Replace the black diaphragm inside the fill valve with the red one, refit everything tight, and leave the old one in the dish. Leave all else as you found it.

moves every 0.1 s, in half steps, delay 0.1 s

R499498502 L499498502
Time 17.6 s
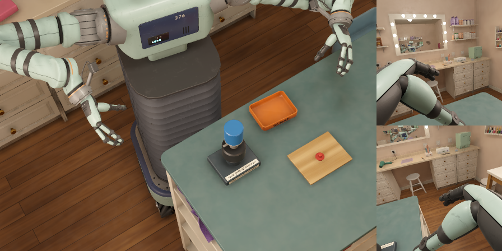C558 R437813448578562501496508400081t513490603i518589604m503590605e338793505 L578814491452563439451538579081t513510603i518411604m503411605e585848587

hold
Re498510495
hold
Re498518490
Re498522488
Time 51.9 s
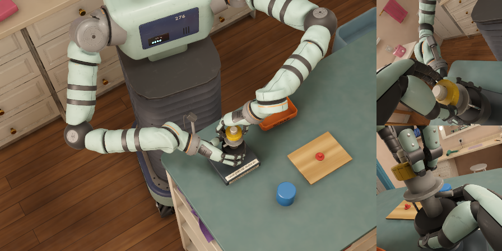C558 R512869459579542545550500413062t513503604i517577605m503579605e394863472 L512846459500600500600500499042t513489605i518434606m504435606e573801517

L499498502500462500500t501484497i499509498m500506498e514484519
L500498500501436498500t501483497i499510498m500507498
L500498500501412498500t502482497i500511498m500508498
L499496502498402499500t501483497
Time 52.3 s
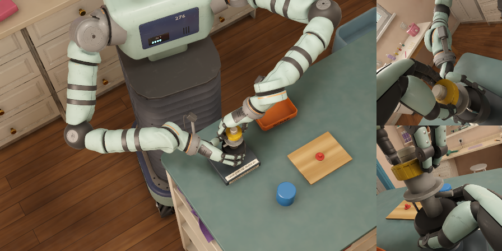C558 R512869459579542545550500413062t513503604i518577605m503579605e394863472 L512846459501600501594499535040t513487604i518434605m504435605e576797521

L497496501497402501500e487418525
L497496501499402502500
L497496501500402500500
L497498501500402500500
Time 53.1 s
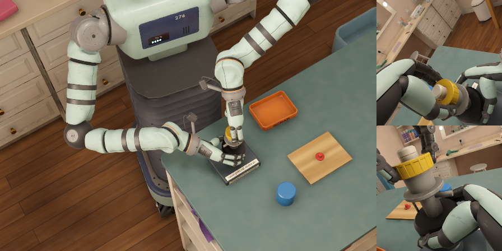C558 R512869459579542545550500413062t513503604i518577605m503579605e394863472 L511846459499600500470499595039t512487604i518435605m504435605e561769522

L498496499499398497500
L500496500499398497500t503483497
L499496502501396498500
L497496501501408498500t502491499i499505499m500503499
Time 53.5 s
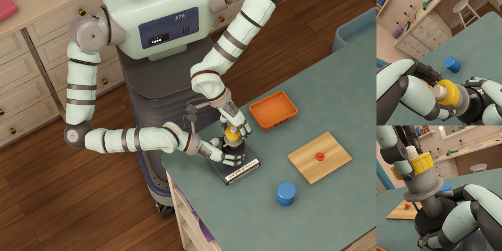C558 R512869459579542545550500413063t513503604i518577605m503579605e394863472 L512846458499600499412500547040t512488604i518436605m504436605e537760514

L497496501501430498500t499500500i500499500m500499500
L497496501503456499500t500501500m500499500
L497498501503480499500t500501500i500498500m500498500
L497498501500506500500t501502500i500498500m500498500
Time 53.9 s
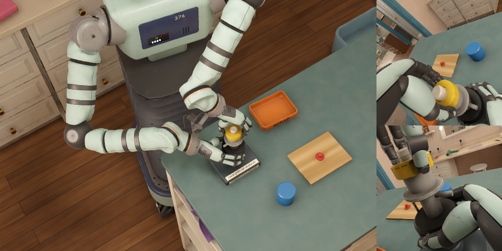C558 R512869459579542545550500413062t513503604i518577605m503579605e394863472 L512846458500600500400500503043t510490604i518434605m503434605e523761511

L498498504500532500500t501503500i500497500m500498500
L500498504500558500500t501504500i500495500m500495500
L501498503500584500500t501502500i500496500
L499498502502598501500
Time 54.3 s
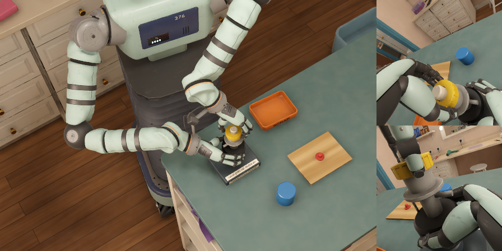C558 R512869459579542545550500413063t513503604i518577605m503579605e394863472 L512846458500600500406500534050t512493604i518430605m503430605e527760512

L499496502500602500500t501500500
L499496502499602502500
L499498502499602502500
L499498502500602500500
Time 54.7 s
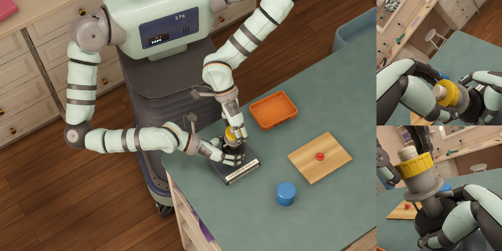C558 R512869459579542545550500413063t513503604i518577605m503579605e394863472 L511846459500600500457500590052t512493604i518429605m503428605e550763518

L501498503500602500500
L502498501501600503500
L500498500501598503500
L499498497499598502500e545574507
